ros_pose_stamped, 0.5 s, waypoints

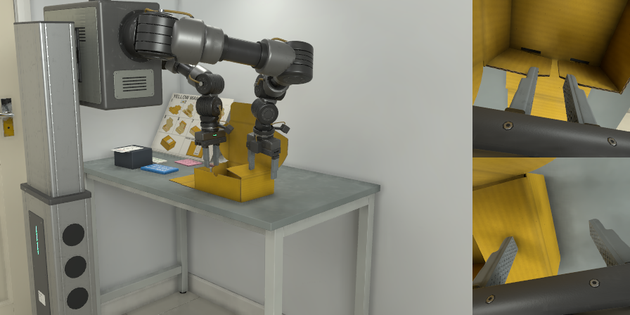R 533 -136 98, 12 16 -98, 9 -98 -15, 90. L 515 117 82, 4 0 -100, -100 -4 -4, 32. Base. Camera -687 -1454 525, 63 75 -21, 77 -64 0
right_pose: {position: {x: 0.5328, y: -0.1362, z: 0.0976}, orientation: {x: -0.994, y: -0.040, z: -0.063, w: 0.079}}
right_gripper: {position: 0.0895}
left_pose: {position: {x: 0.5145, y: 0.1169, z: 0.0820}, orientation: {x: -0.723, y: 0.691, z: -0.014, w: 0.014}}
left_gripper: {position: 0.0323}
base: {forward: 0.0000, left: 0.0000, turn_left: 0.000}

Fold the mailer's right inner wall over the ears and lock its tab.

right_pose: {position: {x: 0.5555, y: -0.1134, z: 0.0540}, orientation: {x: -0.976, y: -0.036, z: -0.214, w: 0.025}}
right_gripper: {position: 0.0576}
left_pose: {position: {x: 0.5147, y: 0.1186, z: 0.0679}, orientation: {x: -0.723, y: 0.691, z: 0.008, w: -0.008}}
left_gripper: {position: 0.0344}
